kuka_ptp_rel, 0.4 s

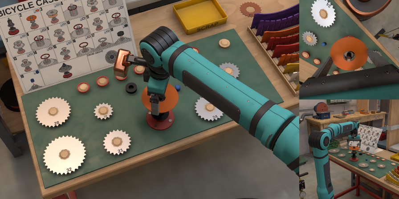R joints -30 -10 106 0 85 -32, 485 243 137, 0 0 -100, -88 47 0, 105. Camera -157 408 1143, 53 -11 -84, -24 -97 -2

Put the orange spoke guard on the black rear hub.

PTP_REL {A1 0.08, A2 0.03, A3 0.45, A4 0.00, A5 -0.48, A6 -0.08}
GRIP(95.4)
